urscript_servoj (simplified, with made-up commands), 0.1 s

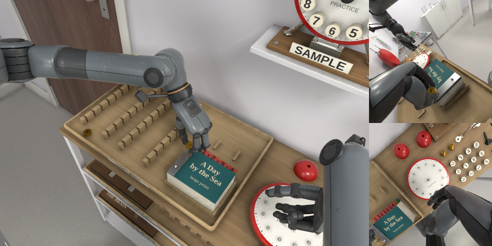R joints 38 74 -36 94 102 -90 95, 534 -314 168, -28 81 -52, 16 -50 -85, 45, tips 17 16 123, 26 78 125, 6 78 124, -13 40 66. L joints 58 33 -58 90 87 -64 -35, 551 -54 116, 0 0 -100, 6 100 0, 17, tips 17 -29 123, 25 -62 125, 6 -63 124, -14 -43 56. Torso joints 639. Base. Camera 193 -340 727, 50 43 -75, 67 -74 2
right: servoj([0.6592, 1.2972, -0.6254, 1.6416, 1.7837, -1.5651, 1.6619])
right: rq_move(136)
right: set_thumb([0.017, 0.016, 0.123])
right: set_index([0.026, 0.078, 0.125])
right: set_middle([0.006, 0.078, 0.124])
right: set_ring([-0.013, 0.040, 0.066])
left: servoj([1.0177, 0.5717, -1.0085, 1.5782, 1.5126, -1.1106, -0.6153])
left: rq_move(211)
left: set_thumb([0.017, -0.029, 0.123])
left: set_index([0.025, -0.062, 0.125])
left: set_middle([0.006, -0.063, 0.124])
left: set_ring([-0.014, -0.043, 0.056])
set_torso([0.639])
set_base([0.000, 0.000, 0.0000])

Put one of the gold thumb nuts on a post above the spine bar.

right: servoj([0.6590, 1.2976, -0.6252, 1.6424, 1.7839, -1.5649, 1.6623])
right: rq_move(135)
right: set_ring([-0.013, 0.040, 0.067])
left: servoj([1.0115, 0.5764, -1.0086, 1.5877, 1.5074, -1.1037, -0.6148])
left: rq_move(249)
left: set_thumb([0.019, -0.044, 0.118])
left: set_index([0.024, -0.054, 0.122])
left: set_middle([0.006, -0.056, 0.122])
left: set_ring([-0.013, -0.042, 0.057])
set_base([0.000, 0.000, -0.0001])
